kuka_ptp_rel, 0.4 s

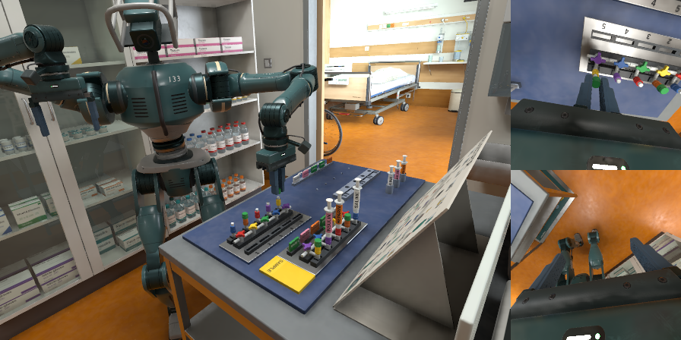R joints 130 52 -103 116 -60 97 -117, 361 -208 312, 0 0 -100, 0 -100 0, 110. L joints 97 57 -106 99 -88 79 -109, 469 302 98, 0 0 -100, 51 -86 0, 14. Torso joints 390. Base. Camera 1207 87 465, -91 19 -37, 23 97 -7

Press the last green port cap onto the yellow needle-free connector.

L: PTP_REL {A1 -0.52, A2 -0.04, A3 -0.15, A4 -0.07, A5 -0.35, A6 -0.54, A7 0.03}
L: GRIP(0.0)
